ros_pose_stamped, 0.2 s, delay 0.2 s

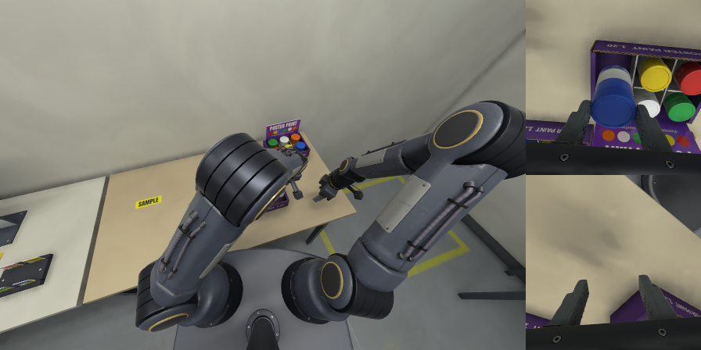R 407 -257 118, 15 22 -96, -82 57 1, 59. L 424 -83 173, 25 7 -97, -27 96 0, 51. Base. Head -1 55. Camera 45 -4 788, 57 -1 -82, -2 -100 0
right_pose: {position: {x: 0.4066, y: -0.2565, z: 0.1177}, orientation: {x: -0.462, y: 0.877, z: 0.065, w: 0.117}}
right_gripper: {position: 0.0589}
left_pose: {position: {x: 0.4237, y: -0.0830, z: 0.1731}, orientation: {x: -0.137, y: 0.982, z: 0.017, w: 0.130}}
left_gripper: {position: 0.0513}
base: {forward: 0.0000, left: 0.0000, turn_left: 0.000}
head: {pan: -0.025, tilt: 0.962}

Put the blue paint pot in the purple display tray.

right_pose: {position: {x: 0.4067, y: -0.2565, z: 0.1177}, orientation: {x: -0.462, y: 0.877, z: 0.064, w: 0.117}}
left_pose: {position: {x: 0.4237, y: -0.0818, z: 0.1612}, orientation: {x: -0.137, y: 0.982, z: 0.017, w: 0.130}}
left_gripper: {position: 0.0415}
base: {forward: 0.0001, left: 0.0000, turn_left: 0.000}
